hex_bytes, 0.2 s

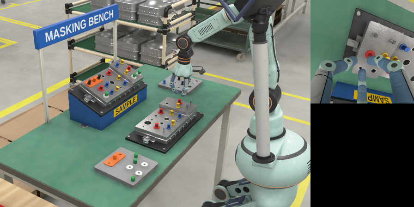R 153 825 1700, -2 100 -1, -65 -2 -76, 23, tips 0 -20 146, 17 10 146, -17 10 147. Base. Camera 949, 2 46 89, 100 -4 0

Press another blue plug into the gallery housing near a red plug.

6F66687AB8017EB969D2B800800800800800800800800800800800800
